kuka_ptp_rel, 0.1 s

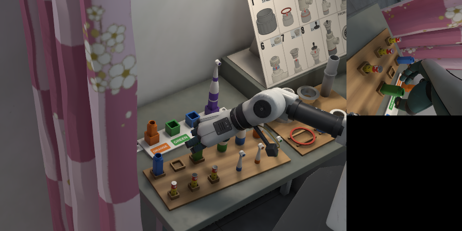R joints -2 30 93 -127 46 97, 472 -258 884, 52 -28 -81, 47 88 -1, 36, tips 15 21 124, 24 72 125, 7 72 125, -10 40 66, -21 39 60. Torso joints 444. Base. Camera -25 711 1930, 39 -64 -66, -84 -55 4

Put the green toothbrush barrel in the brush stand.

PTP_REL {A1 0.53, A2 -0.57, A3 -1.70, A4 0.60, A5 -0.52, A6 -1.64}
GRIP(36.4)
